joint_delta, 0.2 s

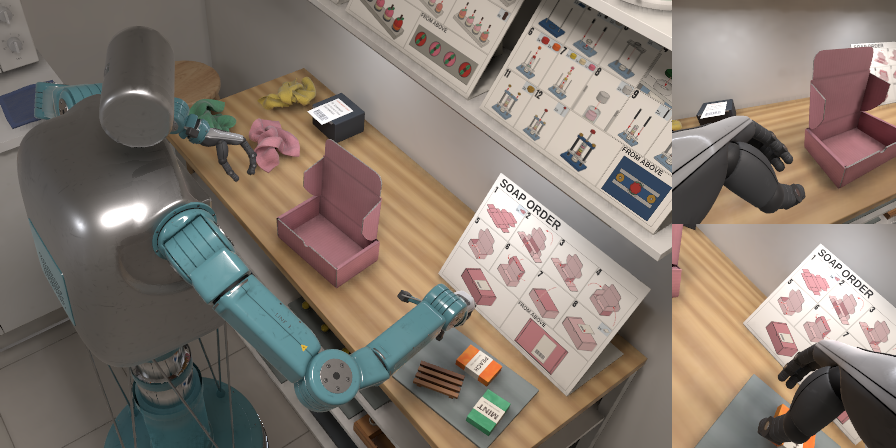R joints 26 59 -24 86 69 -52 -4, 508 -427 905, -2 9 -100, 98 20 0, 52, tips 15 14 125, 21 81 126, 4 81 125. L joints -9 64 -14 131 48 -36 58, 375 211 943, 1 -62 -79, -100 -2 0, 29, tips 15 -25 124, 21 -68 125, 4 -69 125. Torso joints 362. Base. Camera -255 -1020 2170, 42 56 -72, 81 -58 2

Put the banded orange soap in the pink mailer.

R522504493443473516438506t500498500i500502500m500501500 L500500500500500500500499t500500500i500500500m500500500 B500500500
